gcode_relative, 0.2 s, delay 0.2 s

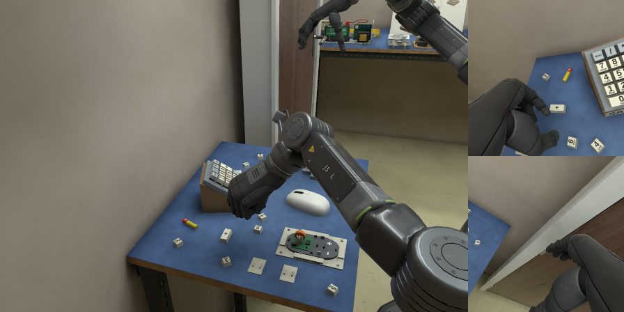R 508 -203 306, 1 0 -100, 100 -10 1, 96, tips 15 -12 123, 21 106 124, 4 106 125, -13 107 122, -28 104 102. L 568 283 76, 10 -17 -98, -84 -55 1, 14, tips 15 -27 124, 15 -67 125, 7 -44 72, -10 -40 62, -21 -39 57. Base. Camera 355 844 560, 34 -80 -50, -93 -36 -5

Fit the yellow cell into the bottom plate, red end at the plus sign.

T1 G91 G1 X0.3 Y-0.1 Z-0.2
T2 G91 G1 X41.5 Y3.4 Z-0.9 A-2.7 B-3.7 C12.7 S13.5
T2 M100 (ring) 0.0 0.1 1.4
